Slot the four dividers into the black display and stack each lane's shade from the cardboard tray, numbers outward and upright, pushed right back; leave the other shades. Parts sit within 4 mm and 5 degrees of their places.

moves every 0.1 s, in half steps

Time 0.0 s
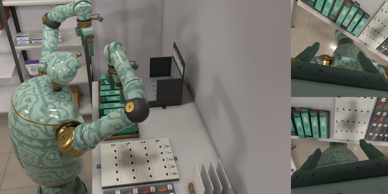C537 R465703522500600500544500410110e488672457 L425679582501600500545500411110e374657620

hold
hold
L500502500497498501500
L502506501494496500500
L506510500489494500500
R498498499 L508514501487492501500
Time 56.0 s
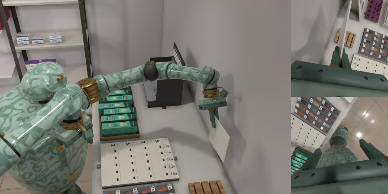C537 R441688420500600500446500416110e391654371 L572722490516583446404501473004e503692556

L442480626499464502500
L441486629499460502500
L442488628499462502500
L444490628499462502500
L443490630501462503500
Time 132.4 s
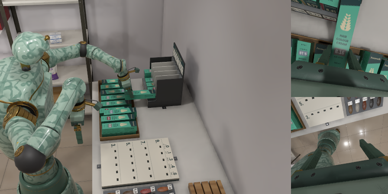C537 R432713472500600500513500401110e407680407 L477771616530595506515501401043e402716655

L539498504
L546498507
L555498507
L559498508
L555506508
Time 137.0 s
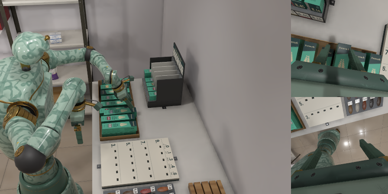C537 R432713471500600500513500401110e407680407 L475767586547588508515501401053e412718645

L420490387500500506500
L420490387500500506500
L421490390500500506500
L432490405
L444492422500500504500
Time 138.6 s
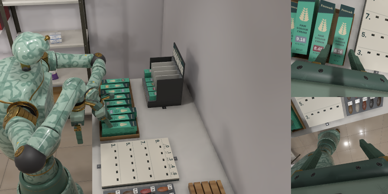C537 R432713471500600500513500401110e407680407 L451771550542590506515500401052e429716618

L498532499
L498530499
L498526499
L500514500
L499504502500500500460
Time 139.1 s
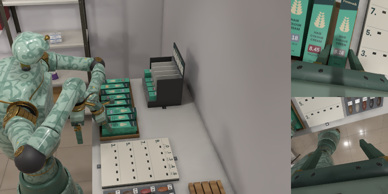C537 R432713471500600500513500401110e407680407 L451778550542590506515500401050e427721618

L500500500500500500460
L500500500500500500460
L500500500500500500490
L500500500500500500490
L500500500500500500490
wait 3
L500480500
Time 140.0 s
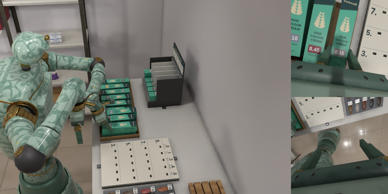C537 R432713471500600500513500401110e407680407 L451778550542590506515500401043e427721618

L499460502
L498444506
L501438515
L504454540
L506476567
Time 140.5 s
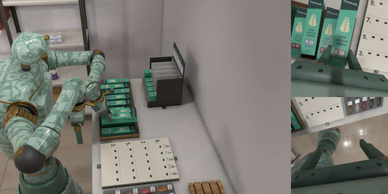C537 R432713471500600500513500401110e407680407 L452765556542590506515500401043e427712623

L511488599500500500500e451506597
L512492623
L512494634
L514496634
L513496632
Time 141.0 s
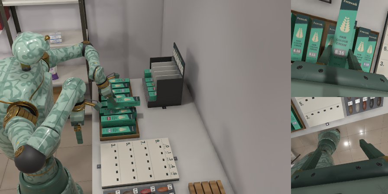C537 R432713472500600500513500401110e407681407 L455763591542591506514500401043e407713651

L514494628
L526494609
L542496581
L562498550
L575500527
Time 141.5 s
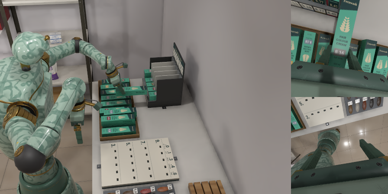C537 R432713472500600500513500401110e407681407 L466762614541591507515501401043e392712662

L564500512
L543498504
L521496502
hold
L501498498
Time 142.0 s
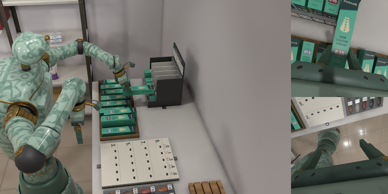C537 R432713472500600500513500401110e407680407 L474763616542591507515501401043e397713659

hold
hold
L503496499
L509492499502498501500
L519492501
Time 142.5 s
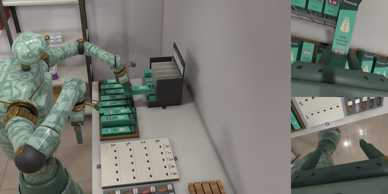C537 R432713472500600500513500401110e407680407 L476762616541591508516502401043e399713658

L529496503500500500500
L541498505
L549498506
L557498507
L562498507
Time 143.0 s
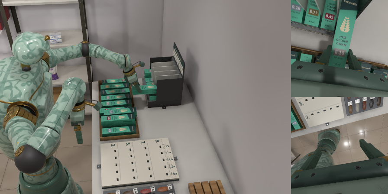C537 R432713472500600500513500401110e407680407 L489762618540591508515502401043e406714652

L557504507
L546512507
L528516505
L512516502
L504510501
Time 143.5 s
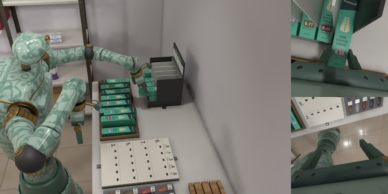C537 R432713472500600500513500401110e407680407 L498766619541591508516502401043e412716646

hold
hold
L498498499500500500510
hold
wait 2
L497500501
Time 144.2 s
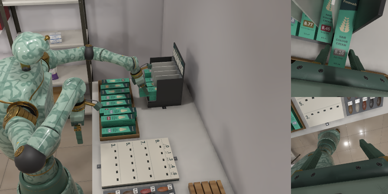C537 R432713471500600500513500401110e407680407 L499766619541591508515502401053e412716646

L484500498
L465500495
L444502495501500498500
L430506492500500494500
L433510489500500489500
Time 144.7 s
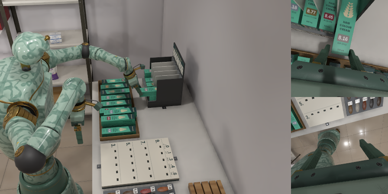C537 R432713471500600500513500401110e407681407 L489767618543590508515502401053e404717653

L449512487501500487500
L473510475501502492500e488502508
L497504464
L522500472500500500500
L540500486
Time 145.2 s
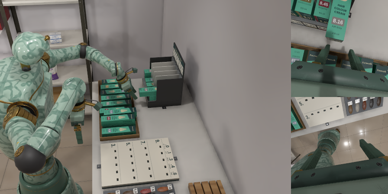C537 R432713471500600500513500401110e407681407 L483769611549587509515501401053e402718654

L552498499
L560498506
L557496507
L551496507501500498500
L538498506
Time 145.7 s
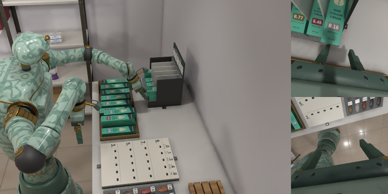C537 R432713471500600500513500401110e407680407 L498769612549587509515501401053e411719646

L526498506
L512498502
L506496502
hold
hold
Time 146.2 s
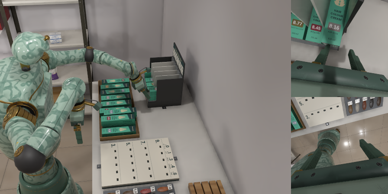C537 R431713471500600500513500401110e407681407 L501769613549587509515502401053e413719644

L487494499
L468488494
L443486480
L427486463499500502500
L414490439499500504500
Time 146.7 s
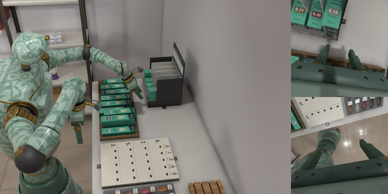C537 R432713472500600500513500401110e407681407 L488765606549587509515501401053e408718649

L408496417500502506500
L403498406502502507500e516488487
L401496401500500506500
L401496401500500506500
L402498406499500508500
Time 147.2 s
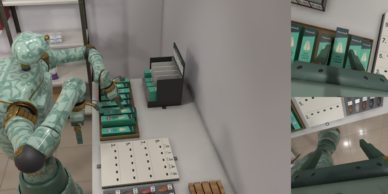C537 R432713471500600500513500401110e407680407 L462764580546589507514501401053e413715645

L414496417500500506500
L428496431500500506500
L449498450
L467498468
L482500485501500503500
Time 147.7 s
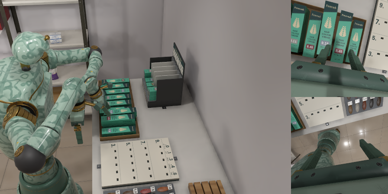C537 R432713471500600500513500401110e407680407 L447764566543590507515501401053e422712634

hold
hold
hold
L501512486492500499496
L505524472484502498500
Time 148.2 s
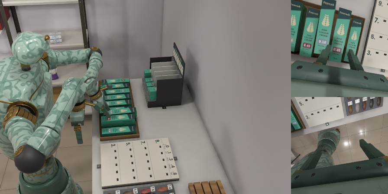C537 R432713471500600500513500401110e407680407 L447765564542590505515499401049e422713633

L505526470482502497500
L505526476484500498500
L502526484490500498500
L501522492
L501510492
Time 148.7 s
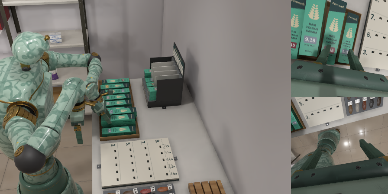C537 R432713471500600500513500401110e407680407 L449772559544590495514488402050e420722633

L501502486
L501502481
L502504484
L500506489
hold
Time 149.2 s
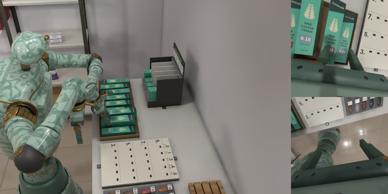C537 R431713471500600500513500401110e407680407 L449771556544590496514489402050e422722629

L498500499
L498494506499498502500
L498490521506496500500
L495490535514492501500
L494494536514492503500
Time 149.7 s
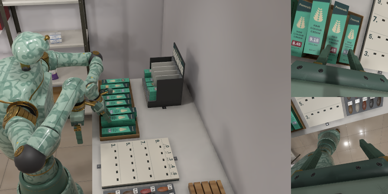C537 R432713471500600500513500401110e407680407 L448770560543590503518495402049e423718630

L498494527512494502500
L498496516508496501500
hold
hold
L500502483488504498500
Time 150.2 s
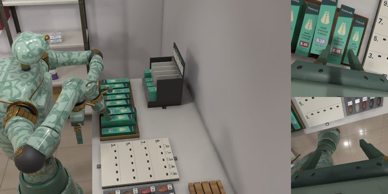C537 R432713471500600500513500401110e407680407 L448769563542590507520498402049e423715630

L503504469478510496500
L503512475482508497500
L501518487
L500512489496502499500
L501504486
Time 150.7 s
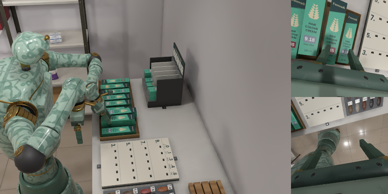C537 R431713472500600500513500401110e407680407 L449772558544589496515488402050e421722632

L501504481
L501506481
L501508486
L500508494497500501500
L500502500
